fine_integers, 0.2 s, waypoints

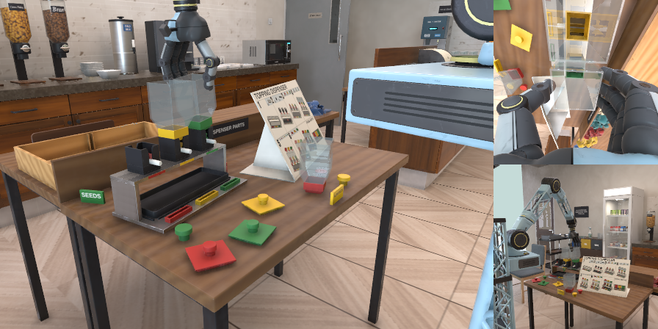R 707 214 310, 6 -9 -99, 92 38 2, 74, tips 0 -50 175, 30 48 178, 0 47 178, -30 47 178. Base. Camera -181 686 409, 76 -56 -33, -59 -81 -1
70731,21404,30976,16913,25277,-594,7384,0,-4979,17545,3034,4755,17787,0,4735,17792,-3034,4716,17781,0,0,0

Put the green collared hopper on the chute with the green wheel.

70971,20717,30699,17155,25639,-212,5879,0,-2274,17043,3034,3252,17587,0,3233,17593,-3034,3214,17583,0,0,0
